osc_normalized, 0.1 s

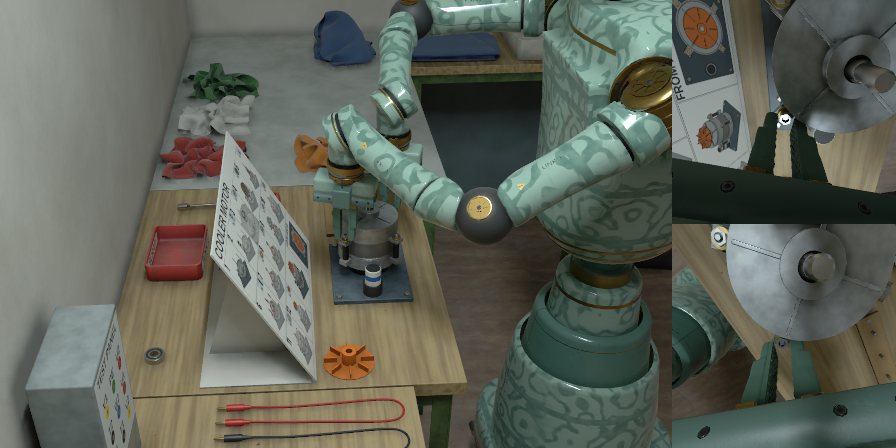R 439 -35 119, -1 1 -100, 96 -28 -1, 14. L 539 73 119, 1 0 -100, -96 28 -1, 14. Base. Camera 635 1354 946, -5 -84 -53, -100 7 -1

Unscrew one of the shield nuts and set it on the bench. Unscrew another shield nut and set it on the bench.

[-0.005, 0.000, 0.006, 0.000, 0.002, -0.144, 0.56, -0.001, 0.003, 0.001, 0.002, 0.000, -0.155, 0.56, 0.000, 0.000, 0.000]
